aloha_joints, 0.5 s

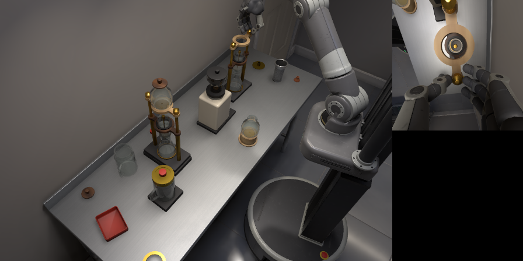R joints 30 41 -18 64 -15 92 -50, 573 -429 1153, 0 0 -100, 92 -40 0, 22, tips 0 -24 176, 30 20 178, 0 21 178, -30 21 178. Torso joints 832. Base. Camera 238 1011 2064, 26 -59 -77, -91 -41 1
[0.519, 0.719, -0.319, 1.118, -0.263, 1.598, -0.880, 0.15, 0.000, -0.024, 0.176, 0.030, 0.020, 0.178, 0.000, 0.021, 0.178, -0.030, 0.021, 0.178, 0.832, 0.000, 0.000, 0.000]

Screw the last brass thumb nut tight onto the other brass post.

[0.459, 0.732, -0.429, 1.125, -0.189, 1.607, -0.567, 0.03, 0.000, -0.010, 0.171, 0.030, 0.013, 0.175, 0.000, 0.010, 0.175, -0.030, 0.013, 0.175, 0.833, 0.000, 0.000, 0.000]
